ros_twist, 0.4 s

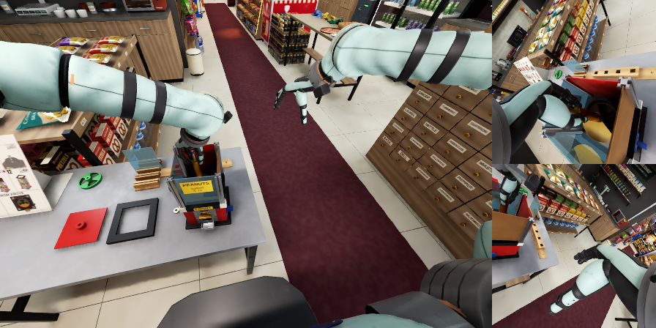R 511 -234 381, 0 0 -100, 87 50 0, 81, tips 13 -10 103, 18 89 104, 3 90 105. L 480 46 275, -8 -10 -99, -58 -80 13, 12, tips 16 -26 105, 19 -51 105, 3 -50 104. Base. Head -12 45. Camera 109 -21 668, 64 -14 -76, -21 -98 1

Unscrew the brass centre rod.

right_twist: {linear: {x: 0.000, y: 0.000, z: 0.000}, angular: {x: 0.00, y: 0.00, z: 0.00}}
right_gripper: {position: 0.081}
right_thumb: {thumb_x: 0.000, thumb_y: 0.000, thumb_z: 0.000}
right_index: {index_x: 0.000, index_y: 0.000, index_z: 0.000}
right_middle: {middle_x: 0.000, middle_y: 0.000, middle_z: 0.000}
left_twist: {linear: {x: -0.001, y: 0.002, z: 0.001}, angular: {x: -0.01, y: 0.00, z: -0.07}}
left_gripper: {position: 0.018}
left_thumb: {thumb_x: 0.004, thumb_y: 0.037, thumb_z: 0.007}
left_index: {index_x: 0.003, index_y: -0.024, index_z: 0.005}
left_middle: {middle_x: 0.000, middle_y: -0.016, middle_z: 0.002}
cmd_vel: {linear: {x: 0.000, y: 0.000}, angular: {z: 0.000}}
head: {pan: 0.00, tilt: 0.00}
